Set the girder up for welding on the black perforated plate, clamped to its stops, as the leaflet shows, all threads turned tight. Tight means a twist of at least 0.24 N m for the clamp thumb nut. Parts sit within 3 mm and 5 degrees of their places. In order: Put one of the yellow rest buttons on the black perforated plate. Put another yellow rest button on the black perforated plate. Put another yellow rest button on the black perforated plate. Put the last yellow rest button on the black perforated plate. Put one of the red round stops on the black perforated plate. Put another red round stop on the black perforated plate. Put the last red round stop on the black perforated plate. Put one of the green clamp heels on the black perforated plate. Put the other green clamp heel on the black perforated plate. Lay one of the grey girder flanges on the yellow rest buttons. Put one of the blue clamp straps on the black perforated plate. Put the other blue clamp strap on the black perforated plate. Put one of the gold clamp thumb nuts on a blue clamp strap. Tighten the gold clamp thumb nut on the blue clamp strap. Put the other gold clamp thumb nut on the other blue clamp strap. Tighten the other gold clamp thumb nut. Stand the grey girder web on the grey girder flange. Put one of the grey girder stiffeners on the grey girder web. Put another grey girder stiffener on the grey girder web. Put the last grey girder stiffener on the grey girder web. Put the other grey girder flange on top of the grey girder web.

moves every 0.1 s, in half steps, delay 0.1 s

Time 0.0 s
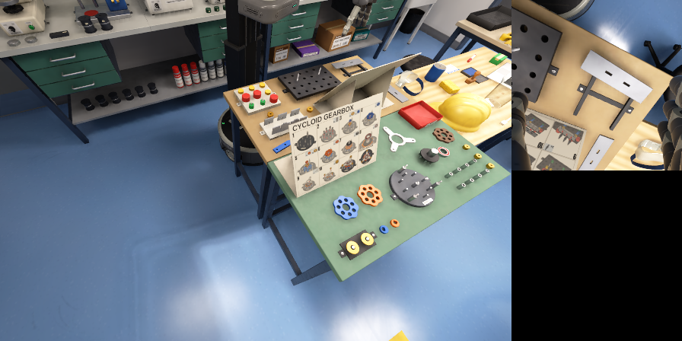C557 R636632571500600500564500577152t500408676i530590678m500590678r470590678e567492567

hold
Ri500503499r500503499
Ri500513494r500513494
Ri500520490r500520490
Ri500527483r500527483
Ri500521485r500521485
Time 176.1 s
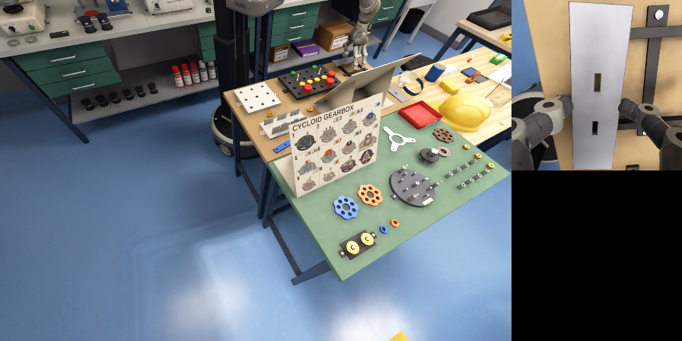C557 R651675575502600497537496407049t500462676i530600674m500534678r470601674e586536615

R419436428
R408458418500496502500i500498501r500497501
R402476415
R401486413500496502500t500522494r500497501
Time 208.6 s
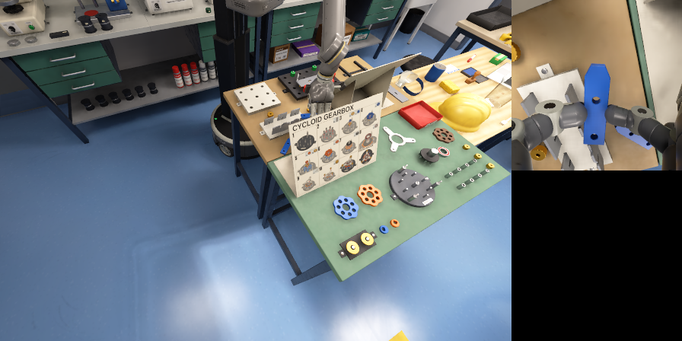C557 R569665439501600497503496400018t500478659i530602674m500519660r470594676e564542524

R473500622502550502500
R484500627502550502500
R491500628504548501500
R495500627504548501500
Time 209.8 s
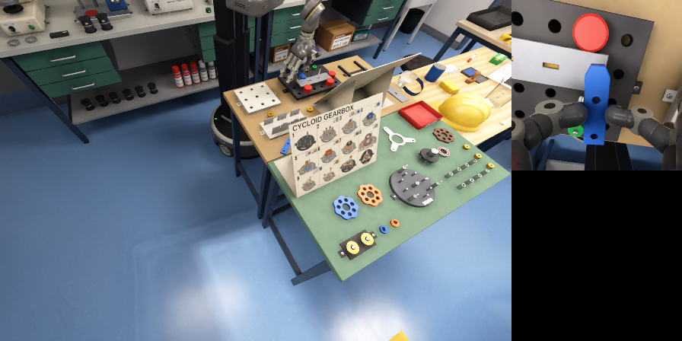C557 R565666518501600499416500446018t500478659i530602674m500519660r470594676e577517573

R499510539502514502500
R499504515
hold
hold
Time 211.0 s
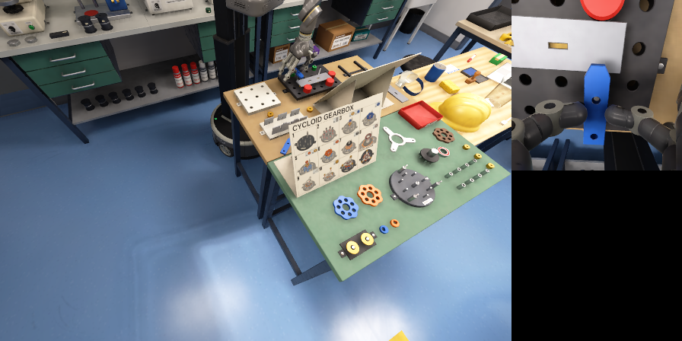C557 R565672525501600501411501455018t500478659i530602674m500519660r470594676e579520576

R500516500
R500512500
R500508500
hold
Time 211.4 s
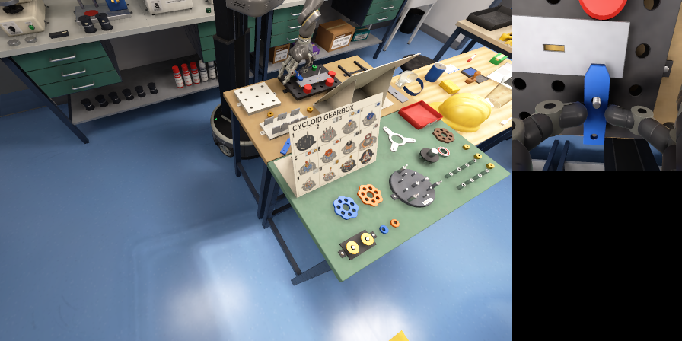C557 R565675525501600501411502455018t500478659i530602674m500519660r470594676e581522574

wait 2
R500500500t500508496i500503498m500488494
Rt500501500i500501500m500499500
Rt500498500m500501500
Rt500497500i500501499m500503500
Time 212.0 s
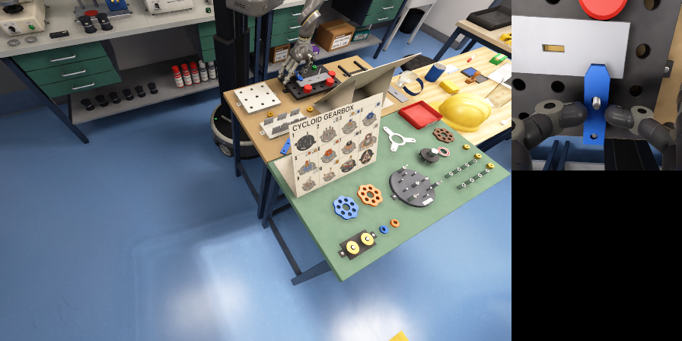C557 R565675525501600501411502455018t500477659i530601675m500519660r470594676e581522574

Rt500495500m500505500
Rt500495500i500510494m500506500r500512494
Rt500497499i500515490r500517491
Rt500499499i500516488r500521488
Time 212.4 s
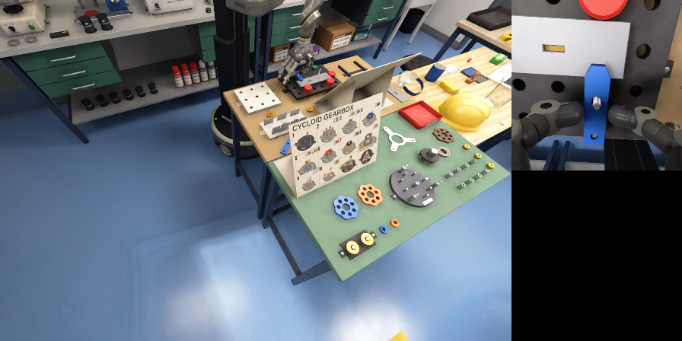C557 R565676525501600501411502455028t500473659i530607671m500524660r470600673e581522574

Ri500508494r500514491
Ri500506495r500512492
Ri500505496r500509493
R498498500i500505496
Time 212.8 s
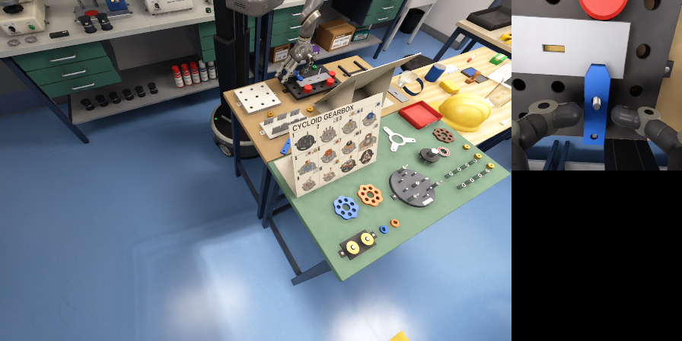C557 R565675525501600501411502455030t500472658i530616665m500525660r470618662e581522574

R498492500
R500486500i500505496
R500480500i500505495r500501499
R500470500
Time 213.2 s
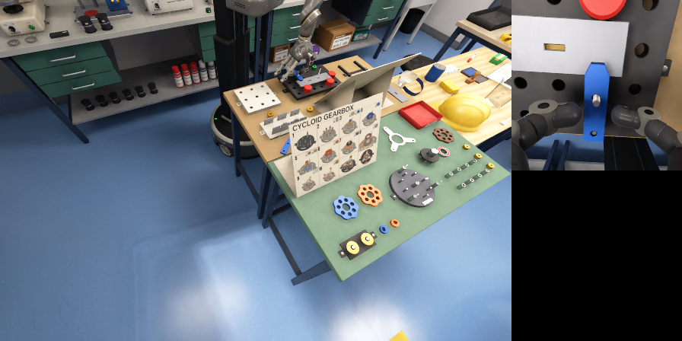C557 R565674525501600501411502454030t500472658i530620661m500525660r470624658e580521575

R496468480500490500500i500504496
R492474449498472502500
R487484415498456502500
R483492391500444502500
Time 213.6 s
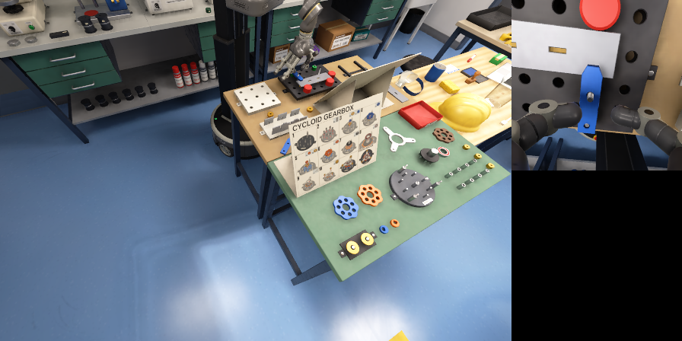C557 R564667517501600500418500442030t500472658i530621661m500525660r470625657e576517570

R478494380500436500500e483518412
R478496378498434500500e477518413
R480498380498434500500e472520412
R480498380498436500500i500505496
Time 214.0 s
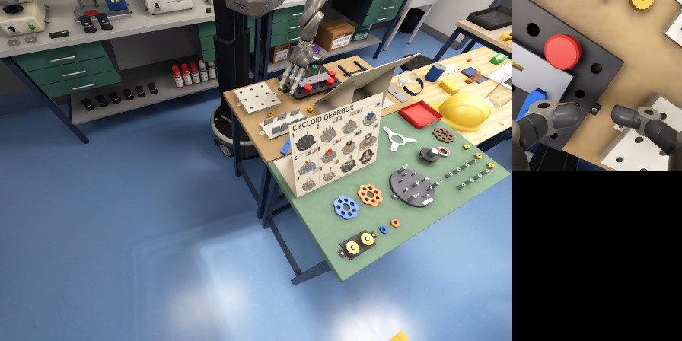C557 R560666495500600500450500414030t500472658i530621660m500525660r470625657e572520555

R478498378498436500500
R478498378496436499500
R480498380496436499500i500501499
R480500378496436499500
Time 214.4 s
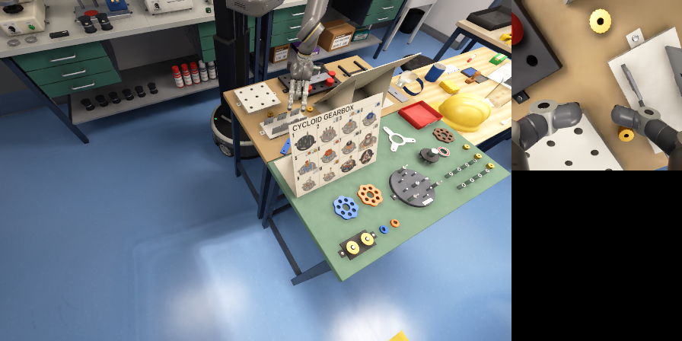C557 R555666465500600499504499400030t500472658i530625657m500525660r470625657e562527532

R480502378498434498500
R480502380498436498500e449550427
R480504380496436499500e448556431
R481508383495438497500e443566430
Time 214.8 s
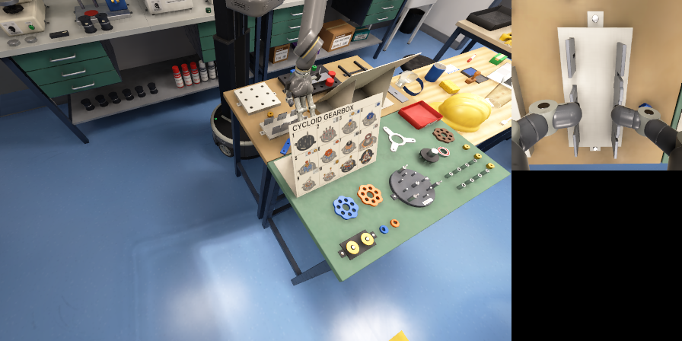C557 R550666438501600498552498415030t500472658i530625657m500525660r470625657e550539515

R481514394497444496500
R484522409498452498500
R488526421498458498500
R492532438497466496500
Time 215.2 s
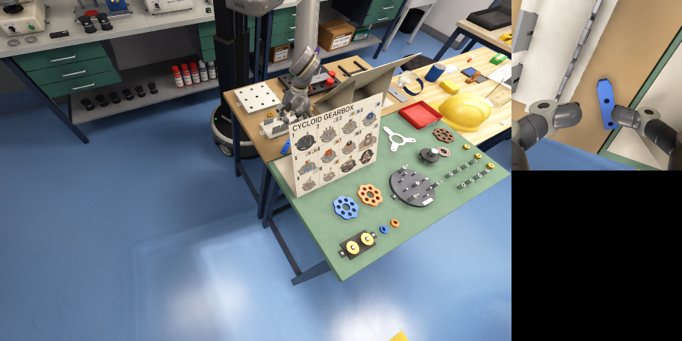C557 R546670415502600499582497443030t500472658i530625657m500525660r470625657e538557502

R494540458497478496500
R498534478498490498500
R503516493498496498500
R504502499
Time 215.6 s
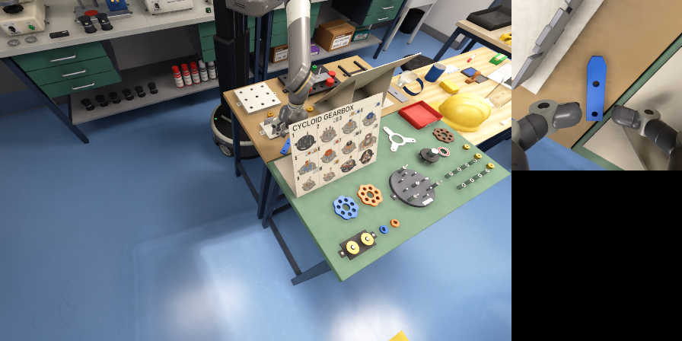C557 R545677407504600499590496456030t500472658i530625657m500525660r470625657e533568499

hold
hold
hold
hold
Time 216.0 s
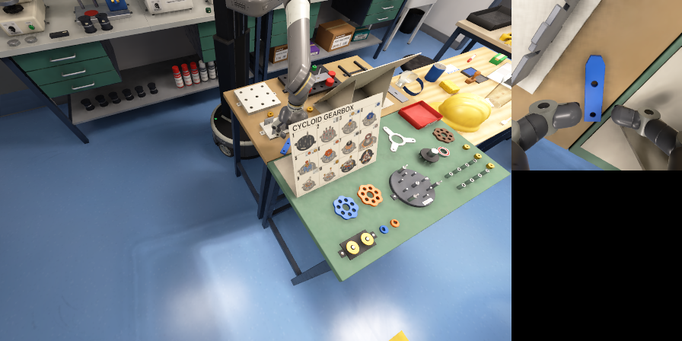C557 R545677407504600498590495456030t500472658i530625657m500525660r470625657e533568499

R502500502
hold
hold
hold
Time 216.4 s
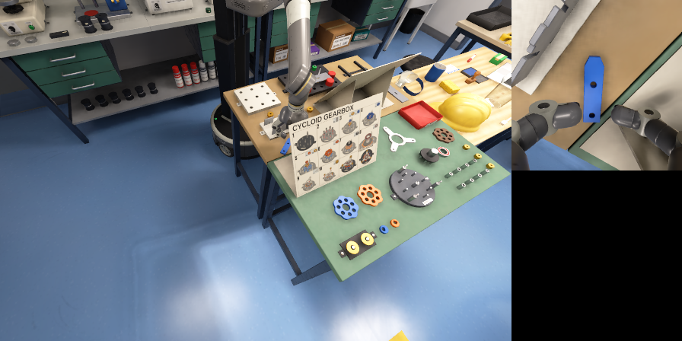C557 R545677408504600498590495456029t500472658i530625657m500525660r470625657e533568499

Rt500501500m500498499
Rt500504499i500497503m500494498r500496503
Rt500501499i500499500m500498499r500499500
Rt500504499i500497502m500494498r500496503
Rt500500501i500502498m500501501r500503498
Rt500500501
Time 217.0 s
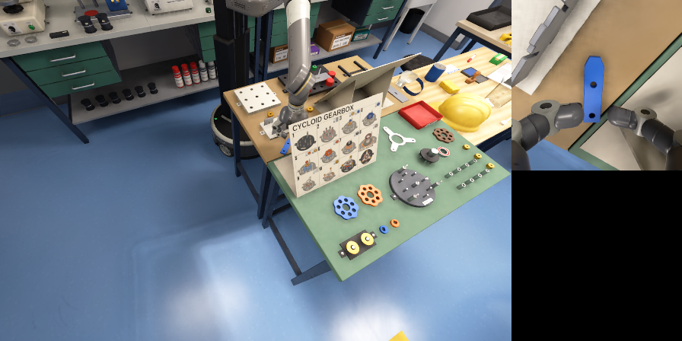C557 R545677408504600498590495456022t500475657i530619662m500520659r470622659e533568499

Ri500505496
Ri500505496
Ri500502498
R500506500i500501499
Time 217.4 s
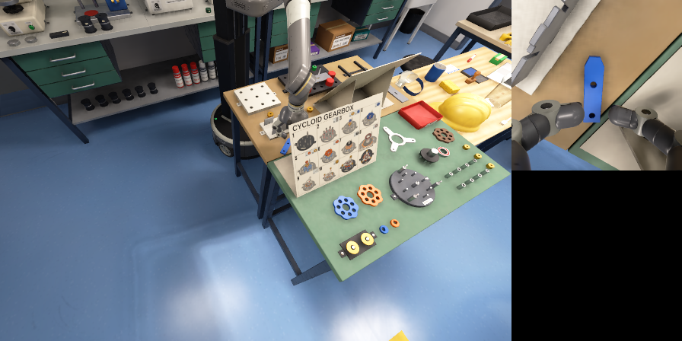C557 R545677408504600498590495456024t500475658i530624658m500522660r470625657e533568499

R498518502500502502500i500502498
R496530503
R498538502
R500536500
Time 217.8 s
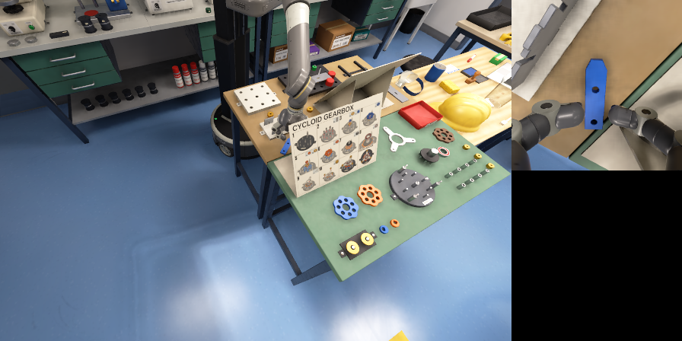C557 R545683408503600498589496455024t500475658i530623659m500522660r470625657e533572498

R500530500
R500518500
R500512500
hold
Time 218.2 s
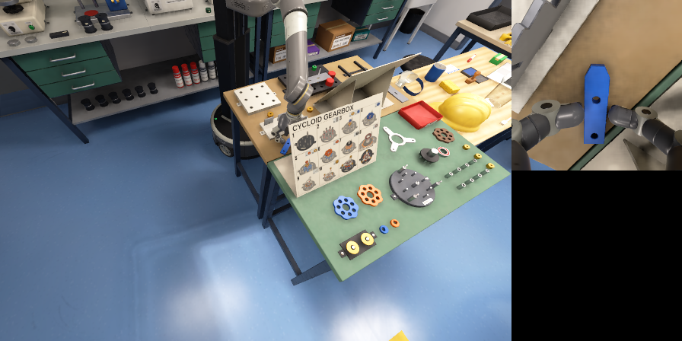C557 R545688408503600498589496455024t500475658i530623659m500522660r470625657e532577498

R500502500
hold
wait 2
Rt500505500i500502498m500495500
hold
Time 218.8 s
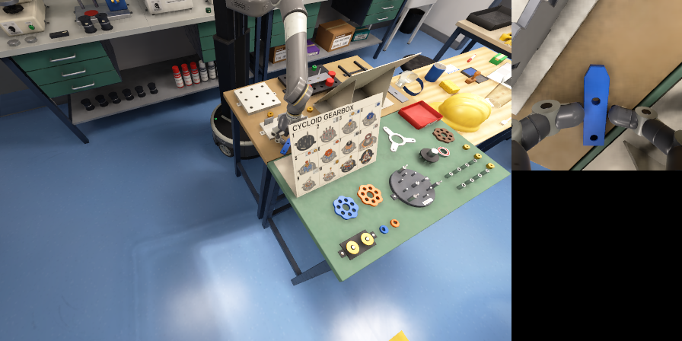C557 R545688408504600498589496455023t500476658i530623659m500522660r470625657e532577498

Rt500505500m500495500
Rt500499500m500499500
Rt500504497i500501499m500492496r500498502
Rt500509494i500497502m500484491r500495505
Rt500513492i500494505m500478487r500491507
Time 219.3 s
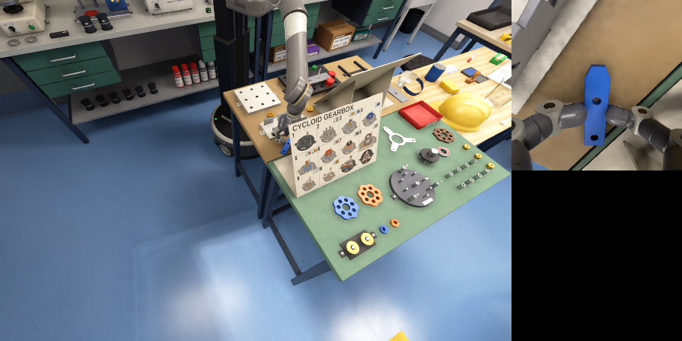C557 R545688408503600498589496455018t500478658i530620661m500519660r470623659e532577498

Ri500493506r500492507
R500498500t500514492i500494504m500477487r500492506
R500496500i500495503r500492506
R500490500i500495503r500492505
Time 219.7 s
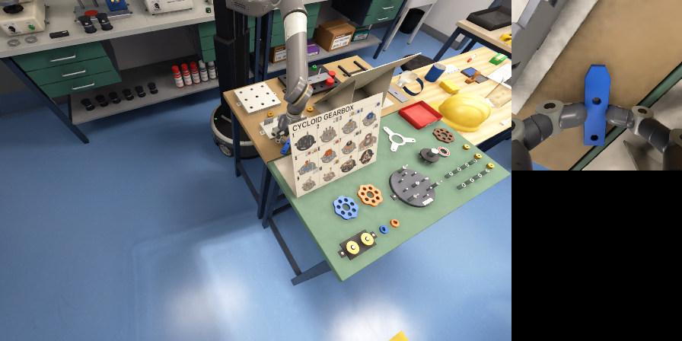C557 R545688408503600498589496455018t500478659i530610668m500519661r470612667e532577498

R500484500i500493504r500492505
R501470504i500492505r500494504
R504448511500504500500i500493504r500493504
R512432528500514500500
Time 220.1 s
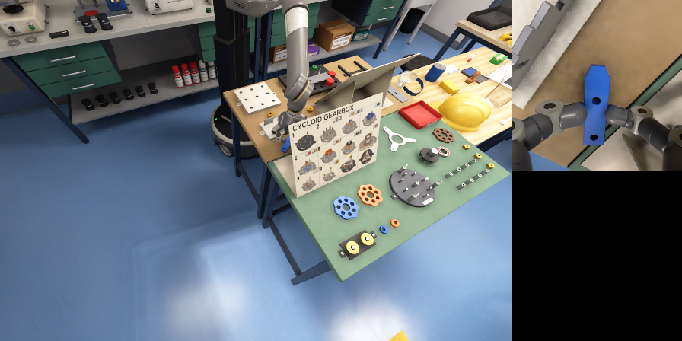C557 R545682409504600498589496454018t500478659i530602673m500519661r470603673e534569499

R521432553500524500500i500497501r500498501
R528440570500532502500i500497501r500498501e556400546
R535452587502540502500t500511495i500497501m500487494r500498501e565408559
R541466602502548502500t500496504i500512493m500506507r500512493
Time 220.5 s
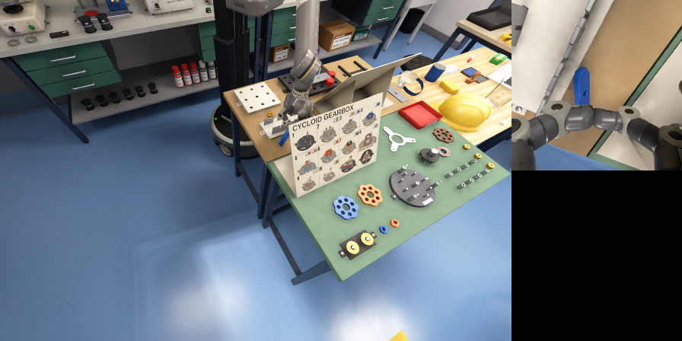C557 R551669423503600497575495434000t500486654i530598675m500505653r470600675e545546509

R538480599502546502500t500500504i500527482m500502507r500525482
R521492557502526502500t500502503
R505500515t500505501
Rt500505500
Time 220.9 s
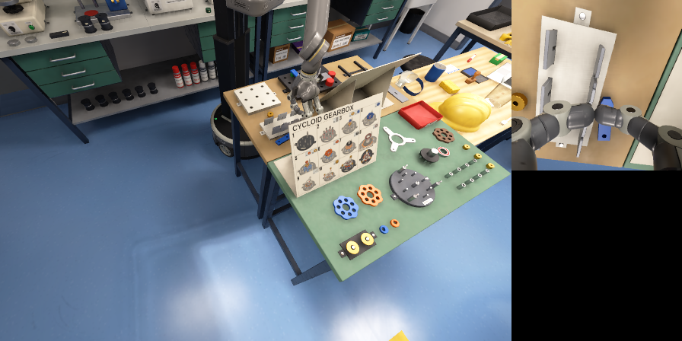C557 R556666436502600496560496420000t500487658i530624658m500508660r470620661e553537518

Rt500504498i500500499m500493497r500504496
Rt500501499i500495504m500496498r500499501
R500500500500500500500i500495504m500497499r500501500
Rt500486512i500498502m500513511r500502498
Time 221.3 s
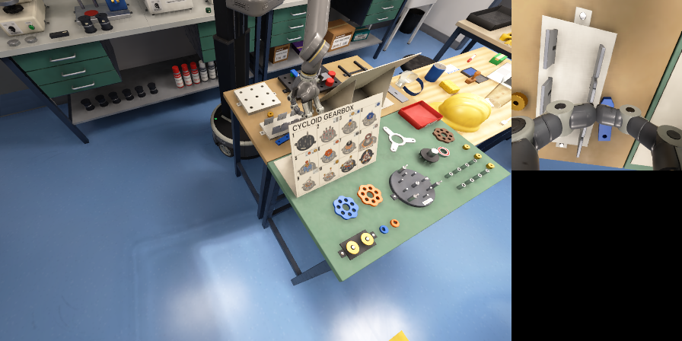C557 R556666436502600497560496420000t500487658i530620660m500507661r470619662e553537517

Rt500453523i500502498m500546523r500504496
Rt500425516i500505496m500577516r500505496
Rt500436505m500559506r500505496
Rm500534496
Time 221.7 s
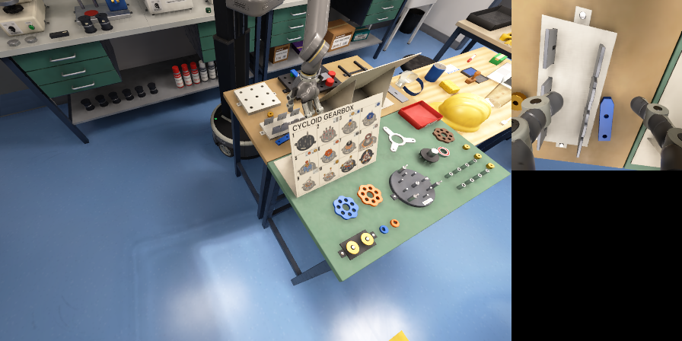C557 R556666436502600497560496420127t500424681i530625657m500575683r470621661e553537517

Rm500516496r500504496
Rt500495498
Rt500497499m500505498
R500498500500504500500t500501499m500497499
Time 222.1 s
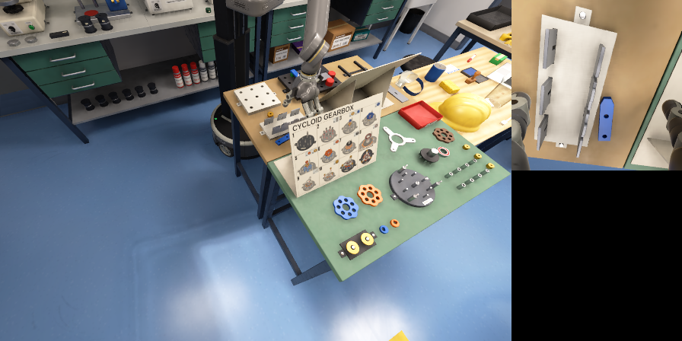C557 R556666436502600497560496420152t500410677i530625657m500590679r470624657e553537517

R495494493500518500500t500510499m500489499
R489490486502536500500t500510499m500489499
R483490475504560497500t500510499m500489499
R477494468503578495500t500508500m500488500
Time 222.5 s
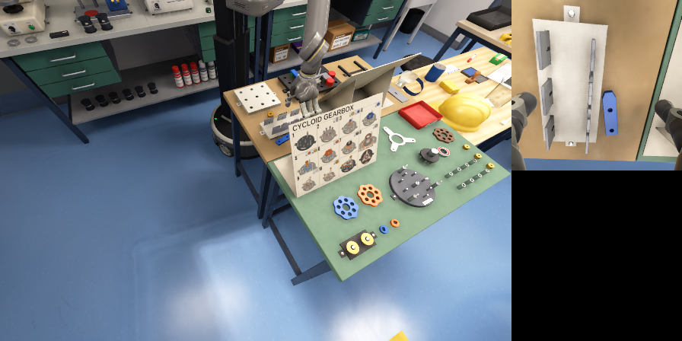C557 R554664433502600498535497406133t500420676i530625657m500577678r470624657e553540517

R475498464501588496500t500507500m500488500
R475500464501590496500t500507500m500494501
R475504464501588496500t500507499m500496500
R473512465499588496500t500505500m500499500e503544485
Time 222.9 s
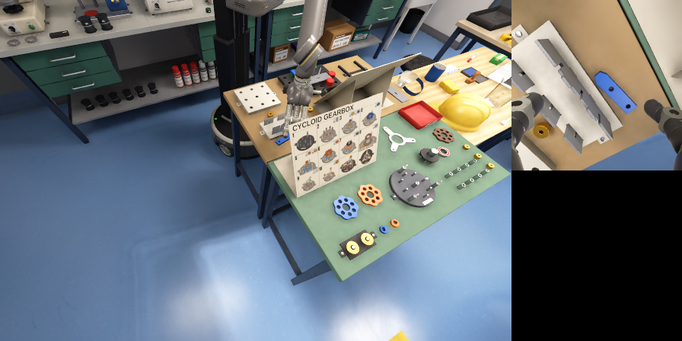C557 R548664425503600498468499405115t500429676i530625657m500566678r470624657e554548513

R475528466499586496500t500500501i500499501m500489501r500498502e506554487
R480542469497578496500t500499500i500499500m500499500r500501500
R486550478497552496500t500502500m500497500r500501500
R492546489498524498500t500504499i500502498m500504499
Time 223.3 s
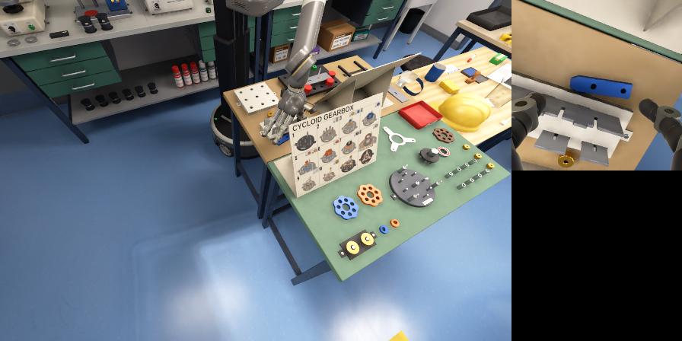C557 R544672419504600495423500437109t500430676i530621660m500562678r470625657e554560510

R499528496498508498500
hold
Rm500501500
hold
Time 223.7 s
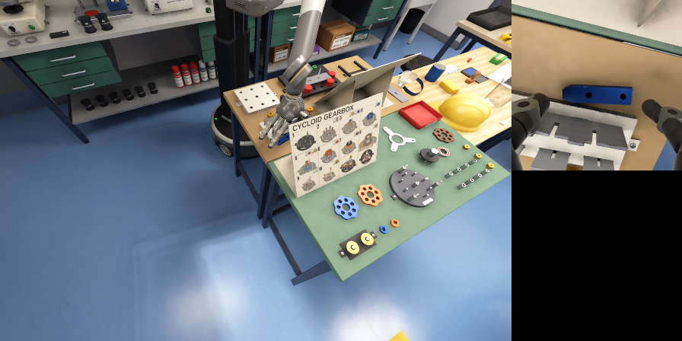C557 R544676418504600495420500440108t500433676i530623659m500564678r470625657e553562509

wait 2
R498500500
hold
R498498500
hold
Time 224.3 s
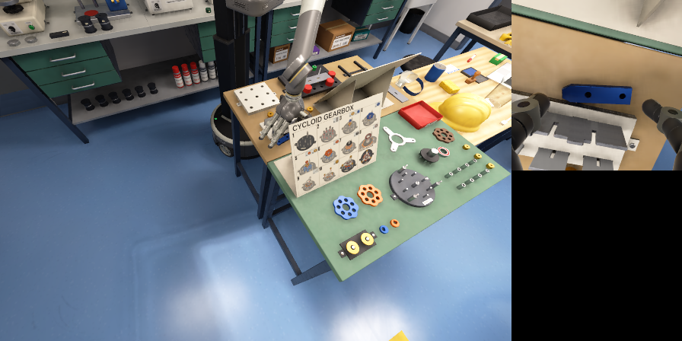C557 R544676418504600494421500439108t500433676i530623659m500564678r470625657e553562509

hold
hold
R500512500
R502522500
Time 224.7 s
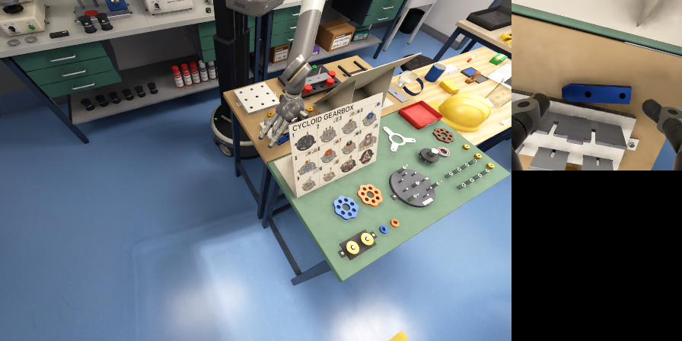C557 R544677418504600494421500439108t500433676i530623659m500564678r470625657e553562509

R502530498
R500532498
R498528500
R500520502500500500500
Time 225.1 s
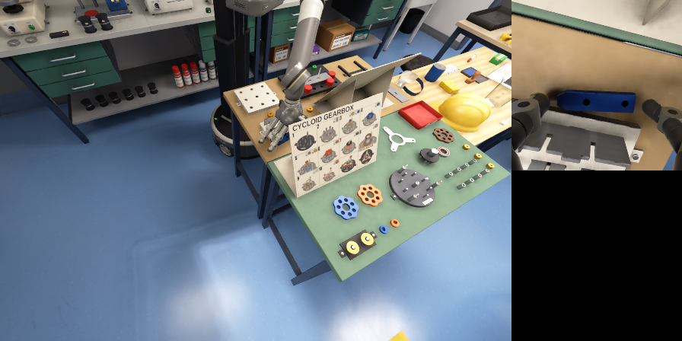C557 R543683418504600495420500439108t500433676i530623659m500564678r470625657e552566508

R502512502
R502508500
hold
hold
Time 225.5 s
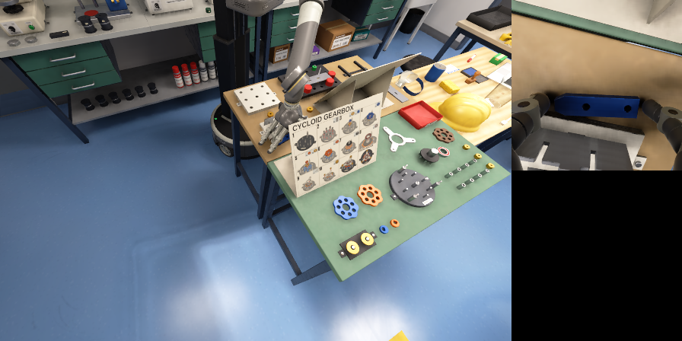C557 R544685418504600494421500439108t500433676i530623659m500564678r470625657e552568508

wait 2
Rt500504500i500502498m500495500
Rt500508500m500497500
Rt500504501i500501499m500494501r500498502
Rt500505501i500498502m500489501r500493506
R504500501t500506500i500494505m500486500r500493506
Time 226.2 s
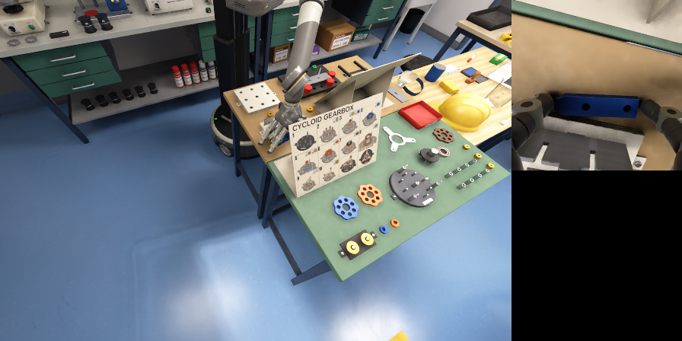C557 R544685418504600494421500439100t500438676i530622660m500561678r470624658e552568508

R522502506500506500500i500491507m500489500r500492506
R543502512500512500500t500507500i500491507m500490500r500492506
R560502515500516500500t500504500i500495504m500493500r500492506
R568502515500518500500i500498501r500492505
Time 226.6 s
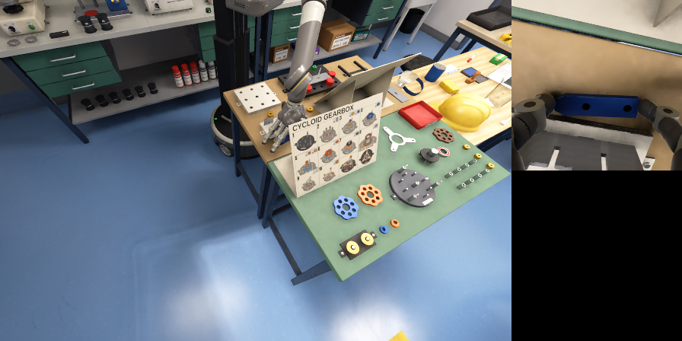C557 R548685419504600494418499443095t500440676i530614666m500558678r470615665e555568509

R571502517500520500500i500502499m500492500r500495503
R571502517500520500500
R571502517500520500500e533520524
R570502515500520500500e531524522
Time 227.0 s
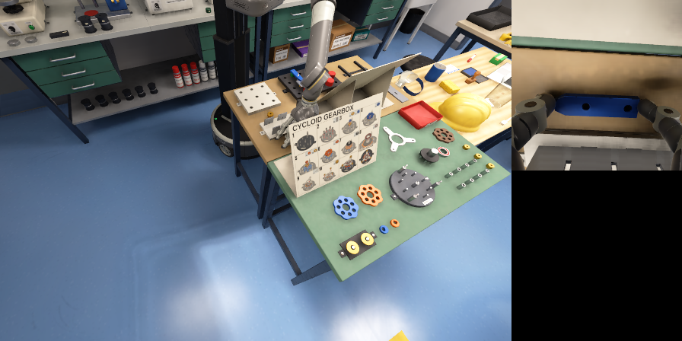C557 R565685423502600494410499457095t500440676i530611668m500558678r470608670e564571516

R573502516500520498500
R569502517500520498500
R562502514500516500500
R547502509500512500500
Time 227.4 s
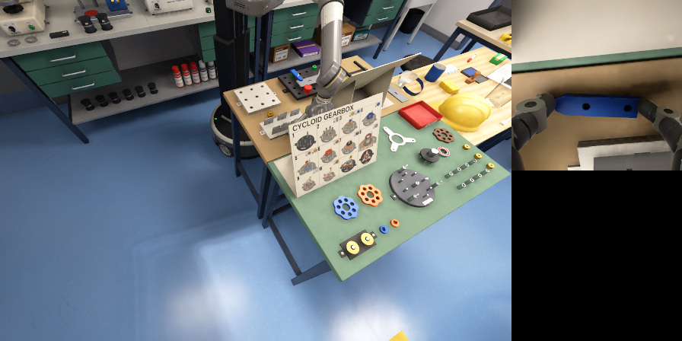C557 R579685427502600493404500472095t500440676i530612667m500558678r470608670e569575521

R527502505
R509502502500502500500
hold
hold
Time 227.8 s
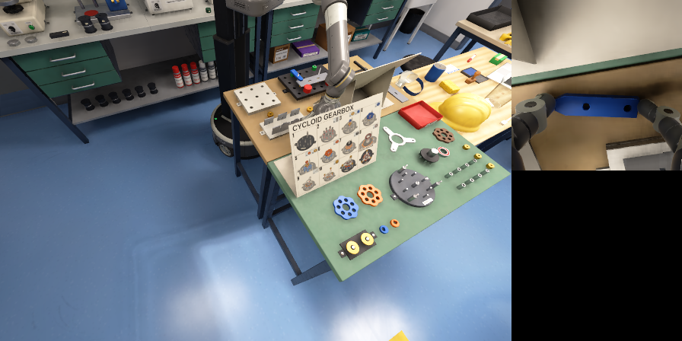C557 R584685427501600493403499476095t500440676i530612667m500558678r470608670e570576522

Rt500502500m500494500
Rt500501500i500501499m500498500
Rt500499500i500501500m500501500
Rt500498500m500502500
Rt500498500i500501499
Ri500500501
